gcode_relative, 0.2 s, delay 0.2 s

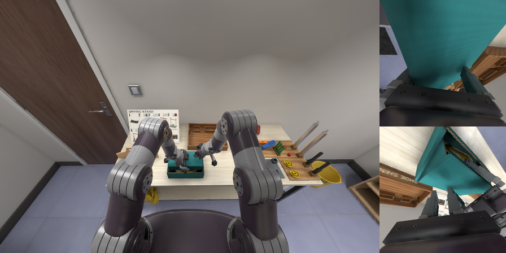R 504 -46 182, 33 37 -87, -73 69 1, 25. L 484 20 116, 23 -37 -90, 97 1 25, 94. Base. Camera 41 0 898, 71 0 -71, 0 -100 0

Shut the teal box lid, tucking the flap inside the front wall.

T2 G91 G1 X-1.0 Y0.3 Z-2.3 A0.0 B-0.4 C0.2 S94.0
